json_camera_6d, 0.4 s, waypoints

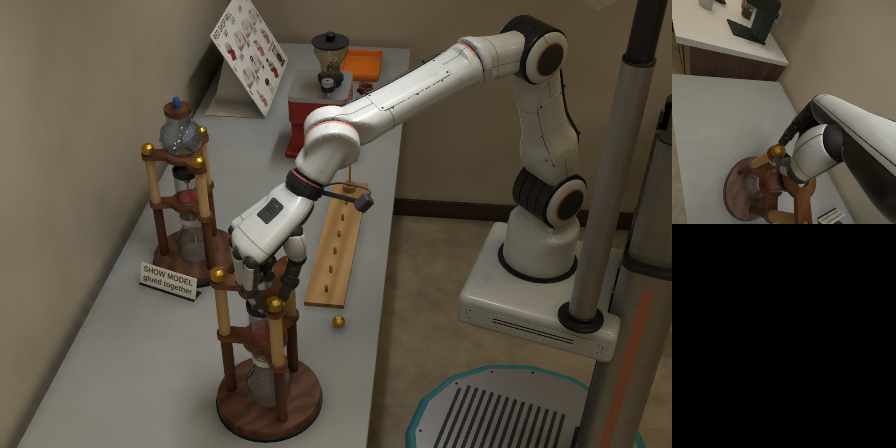R -106 126 1386, 0 81 59, -83 33 -45, 10, tips 17 44 176, 22 87 178, 9 63 99, -14 59 88, -31 58 79. Base. Camera 1244, -1 -81 -59
{"arm": {"position": [-0.106, 0.126, 1.386], "rotation": [0.552, 0.492, -0.673, -0.834, 0.326, -0.446], "gripper": 0.010, "thumb": [0.017, 0.044, 0.176], "index": [0.022, 0.087, 0.178], "middle": [0.009, 0.063, 0.099], "ring": [-0.014, 0.059, 0.088], "little": [-0.031, 0.058, 0.079]}, "base": [0.000, 0.000, 0.000]}

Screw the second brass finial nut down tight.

{"arm": {"position": [-0.106, 0.125, 1.386], "rotation": [0.549, 0.494, -0.675, -0.836, 0.325, -0.442], "gripper": 0.016, "thumb": [0.021, 0.040, 0.176], "index": [0.022, 0.092, 0.178], "middle": [0.009, 0.063, 0.099], "ring": [-0.014, 0.059, 0.088], "little": [-0.030, 0.058, 0.079]}, "base": [0.000, 0.000, 0.000]}
